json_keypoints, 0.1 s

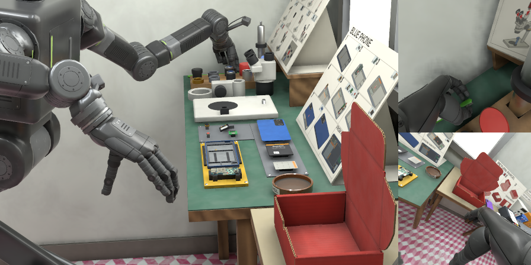R 375 -390 869, 0 0 -100, 100 0 0, 96, tips 15 -12 123, 21 106 124, 4 106 125, -13 107 122, -28 104 102. L 421 777 775, 23 -2 -97, 7 -100 4, 22, tips 15 -28 124, 24 -65 125, 6 -65 125, -10 -40 66, -21 -39 60. Base. Camera 649 -1332 1329, -16 92 -35, 99 15 -5
{"right": {"points": [374.5, -389.5, 988.6, 316.6, -390.0, 868.5, 432.6, -389.9, 868.7], "thumb": [15.0, -12.0, 123.1], "index": [21.1, 105.6, 124.2], "middle": [4.0, 106.3, 125.3], "ring": [-12.5, 106.7, 121.6], "little": [-28.1, 104.4, 102.2]}, "left": {"points": [393.4, 779.1, 891.6, 422.2, 755.8, 775.5, 419.4, 797.8, 774.0], "thumb": [14.9, -28.0, 123.9], "index": [23.8, -65.2, 124.9], "middle": [5.9, -65.0, 125.3], "ring": [-9.7, -40.3, 66.1], "little": [-21.4, -38.8, 59.7]}, "base": [0.0, 0.0, 0.000]}

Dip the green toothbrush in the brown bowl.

{"right": {"points": [374.5, -389.3, 988.6, 316.7, -389.8, 868.6, 432.7, -389.7, 868.7]}, "left": {"points": [392.7, 778.8, 884.4, 421.6, 755.4, 768.4, 418.7, 797.5, 766.9], "thumb": [15.2, -28.6, 124.2], "middle": [5.9, -65.2, 125.4], "ring": [-9.7, -40.3, 65.2], "little": [-21.2, -38.6, 59.8]}, "base": [0.0, 0.1, 0.000]}
